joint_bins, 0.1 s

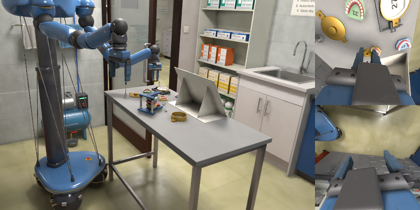R joints 20 75 37 0 -112 -90, 707 -448 343, 0 0 -100, 94 -35 0, 94. L joints 12 31 86 0 -114 101, 599 326 139, 5 1 -100, 92 39 5, 25. Torso joints 736. Base. Camera 1282 -1527 648, -31 89 -34, 94 35 4

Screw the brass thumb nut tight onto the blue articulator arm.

128 128 128 128 128 128 255 118 132 122 128 128 151 1 128 128 128 128
